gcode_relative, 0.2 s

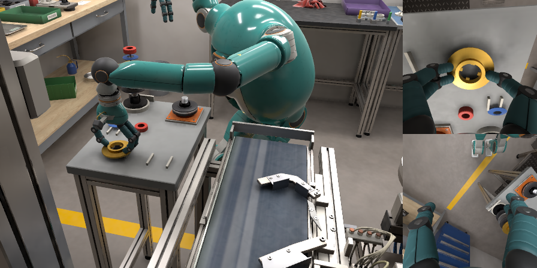R 317 -194 272, 0 0 -100, 0 100 0, 126, tips 0 -75 146, 12 74 147, -12 74 147. L 647 234 18, 0 0 -100, 67 -74 0, 54, tips 0 36 133, 12 -35 135, -12 -35 134. Base. Camera 831 1094 597, -40 -74 -53, -88 47 0

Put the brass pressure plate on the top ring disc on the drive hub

T2 G91 G1 X0.2 Y0.4 Z-2.6 A0.0 B0.0 C0.0 S44.8
T2 M100 (thumb) 0.0 -3.9 -4.4
T2 M100 (index) 0.0 5.3 -4.3
T2 M100 (middle) 0.0 5.2 -4.3
